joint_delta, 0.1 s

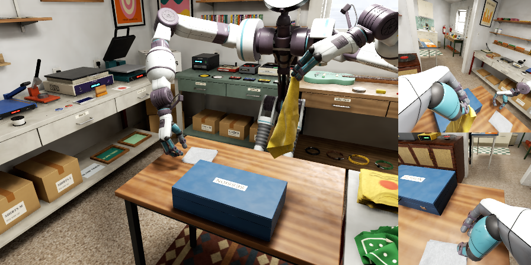R joints -43 134 28 95 133 -17 23, 734 -280 878, -27 47 -84, 95 0 -30, 26, tips 21 35 153, 30 81 155, 6 81 154. L joints 98 58 -54 101 106 -64 33, 721 181 1258, -22 -62 -75, -94 35 -1, 0, tips 20 -51 153, 28 -68 155, 6 -66 152. Torso joints 475. Base. Camera 1655 294 1456, -80 -42 -42, -45 89 -2

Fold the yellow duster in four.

Rt500500500i500501500m500501500 L501491517514536499524500t505475489i501521491m500504498 B500500500
